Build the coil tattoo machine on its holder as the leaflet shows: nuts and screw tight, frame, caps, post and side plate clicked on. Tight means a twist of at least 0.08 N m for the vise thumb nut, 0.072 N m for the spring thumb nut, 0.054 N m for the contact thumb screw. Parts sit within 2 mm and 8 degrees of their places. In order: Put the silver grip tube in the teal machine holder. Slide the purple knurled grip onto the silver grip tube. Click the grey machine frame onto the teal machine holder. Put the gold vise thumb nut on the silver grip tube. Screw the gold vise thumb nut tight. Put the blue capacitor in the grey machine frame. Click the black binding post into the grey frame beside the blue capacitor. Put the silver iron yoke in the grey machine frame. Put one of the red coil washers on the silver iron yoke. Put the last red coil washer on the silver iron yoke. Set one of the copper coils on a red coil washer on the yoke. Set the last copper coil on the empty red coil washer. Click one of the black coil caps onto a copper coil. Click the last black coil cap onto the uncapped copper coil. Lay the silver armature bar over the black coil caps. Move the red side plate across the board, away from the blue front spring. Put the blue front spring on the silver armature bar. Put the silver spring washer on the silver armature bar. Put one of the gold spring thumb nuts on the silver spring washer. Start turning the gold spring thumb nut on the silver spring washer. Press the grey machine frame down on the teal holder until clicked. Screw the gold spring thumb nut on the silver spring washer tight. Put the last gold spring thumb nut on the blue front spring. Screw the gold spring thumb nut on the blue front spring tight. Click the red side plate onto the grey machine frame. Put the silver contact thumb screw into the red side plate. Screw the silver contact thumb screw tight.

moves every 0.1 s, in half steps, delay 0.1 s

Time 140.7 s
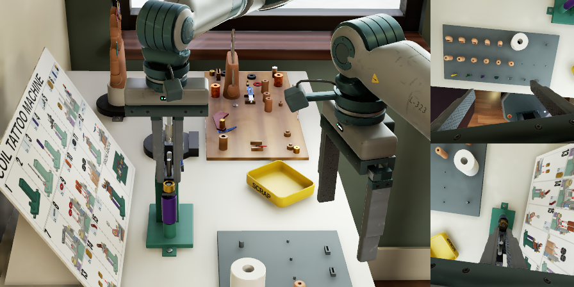C530 R483664501500600500400500498016e527601575 L547651451500600500475500597128e598597384

R502506501
R502506501
R504506502
hold
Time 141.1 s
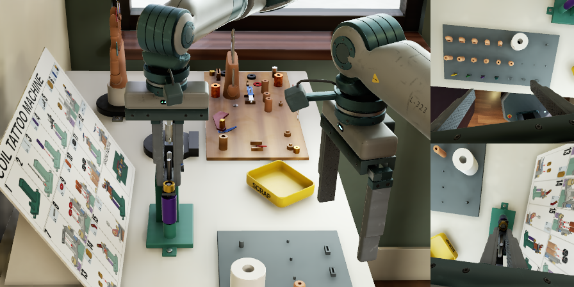C530 R483666501500600501400500498016e528601574 L547651451500600500475500597128e598597384

hold
R502500501498500499510
R502500501500500500509
hold
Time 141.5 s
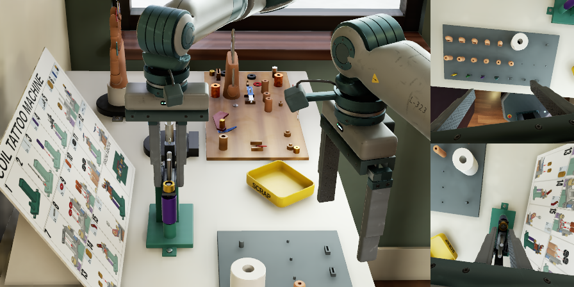C530 R484666501500600500400500498026e528602575 L547651451500600500475500597128e598597384

hold
R503494504
R503476504
R503454504
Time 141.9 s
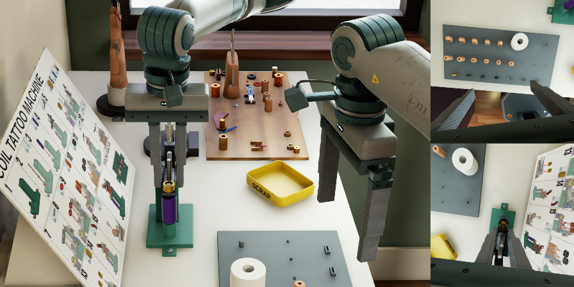C530 R484666501500600501400500498025e528602574 L547651451500600500475500597128e598597384

R501436503
R503428504
R507428514
R511436527
